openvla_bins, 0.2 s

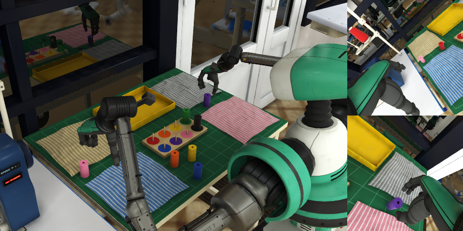R 150 -116 1723, -3 83 56, -69 -42 58, 51, tips 15 14 125, 24 80 126, 7 80 125, -10 40 66, -22 39 59. L -186 92 1045, -4 82 57, 68 44 -59, 96, tips 15 12 123, 23 -106 124, 6 -106 125, -10 -40 66, -21 -39 60. Base. Camera 1764, 4 -82 -57

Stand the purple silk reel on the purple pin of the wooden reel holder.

128 131 129 128 128 128 137 128 128 128 128 128 128 128 128 128 128 128 128 128 128 128 128 128 128 128 128 128 255 128 128 128 128 128 128 128 128 128 128 128 128 128 128 128 128 128 128
